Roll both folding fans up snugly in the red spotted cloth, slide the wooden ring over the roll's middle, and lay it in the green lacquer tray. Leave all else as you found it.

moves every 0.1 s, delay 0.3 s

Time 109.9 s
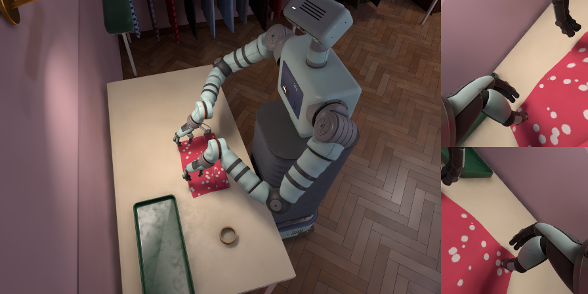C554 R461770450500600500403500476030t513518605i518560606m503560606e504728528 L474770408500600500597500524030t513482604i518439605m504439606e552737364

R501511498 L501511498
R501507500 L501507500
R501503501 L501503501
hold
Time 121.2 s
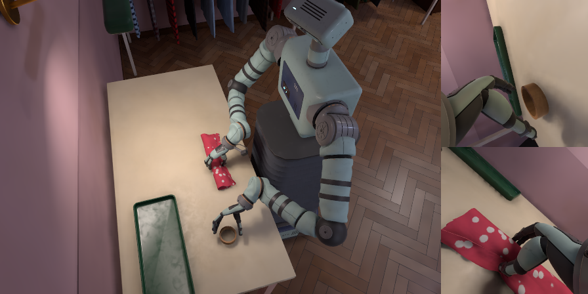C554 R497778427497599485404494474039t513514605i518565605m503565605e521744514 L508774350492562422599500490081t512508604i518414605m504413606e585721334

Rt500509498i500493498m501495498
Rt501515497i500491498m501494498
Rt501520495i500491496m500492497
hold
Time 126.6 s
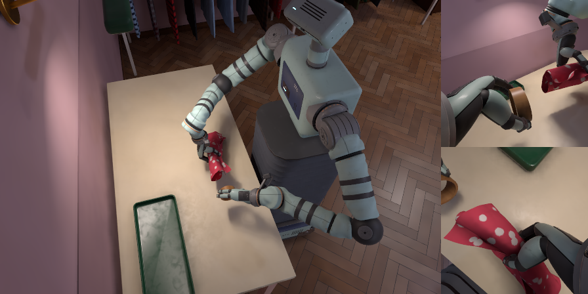C554 R496762426579561502440577479017t512523604i518552605m503553605e502726500 L508759383458580543591537520057t511494605i518425605m503425605e610716332

L485505507517514496500
L486505507517514496500
L486505507517515495500
L486504508517515495500
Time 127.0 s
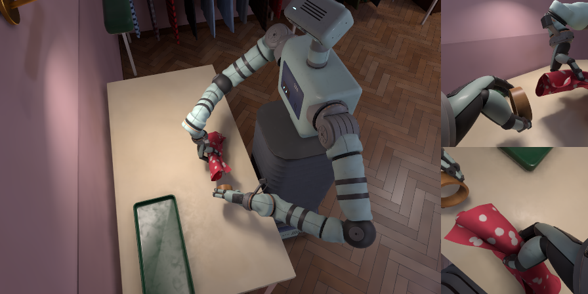C554 R496762426579561502440577479017t512523604i518552605m503553605e502726500 L503761387472571564595529510057t511494605i518425605m503425605e595710327

L486504509516514495500
L489504513513511496500
L491503517508507498500
L495501518t504473496i499520498
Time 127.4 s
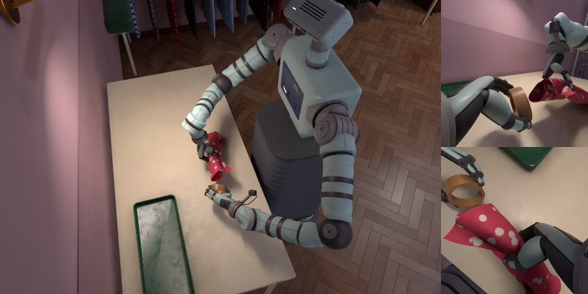C554 R496762426579561502440577479017t512523604i518552605m503553605e502727500 L497763390492552585597522495057t511494605i518425605m503425605e576707327

L499498516500500501500
L503493512499498503500
L507489507498496504500
L509487505497496504500
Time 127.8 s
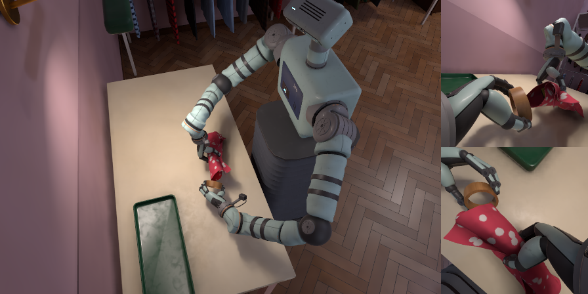C554 R496762426579561502440577479017t512523604i518552605m503553605e502727500 L494765397501543590597520489057t512495605i518425605m503425605e570710330

L509488505497496505500t501472496
L509488505497496505500
L509488504497496504500
L505492503498497503500
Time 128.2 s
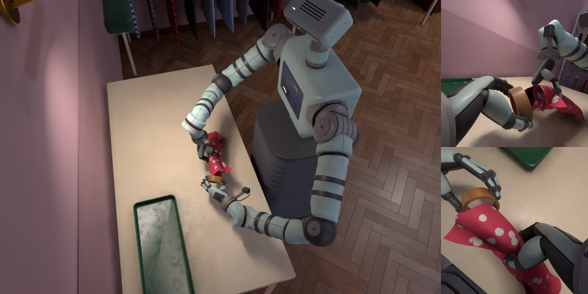C554 R496762426579561502440577479017t512523604i518552605m503553605e502726500 L496761400494546588596525493057t514495605i518425605m503426605e576711329

hold
hold
Lt500472496i500520499
L501498501
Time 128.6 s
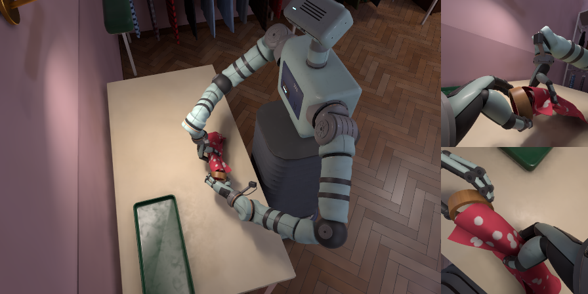C554 R496762427579561502440577479017t512523604i518552605m503553605e502727500 L499758401487549586595530497057t513495605i518425605m503426605e582712329

L501493502498501504500
L500489502495502507500
L499490503491504508500
L499493503488506508500
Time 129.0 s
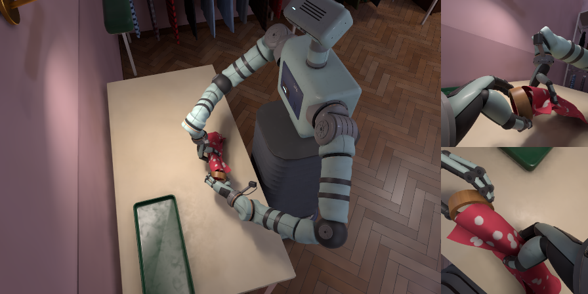C554 R496762426579561502440578479017t512523604i518552605m503553605e502727500 L499757401487549586595531497057t512495605i518425606m503426605e582712329

L499494503486507507500
L499494503485507507500
L500494504484506506500
L501495503483505506500
